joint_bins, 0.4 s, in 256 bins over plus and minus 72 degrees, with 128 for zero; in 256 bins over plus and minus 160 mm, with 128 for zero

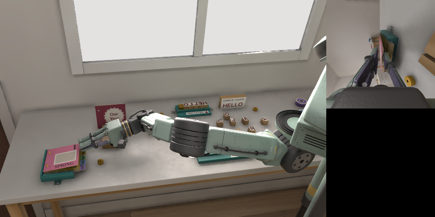R joints -54 113 118 104 149 86 151, 857 276 63, 58 79 -22, -16 -16 -97, 14. Torso joints 574. Base. Camera 183 800 815, 44 -68 -58, -83 -56 2

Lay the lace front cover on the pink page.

124 126 118 145 130 144 106 30 127 128 128 128
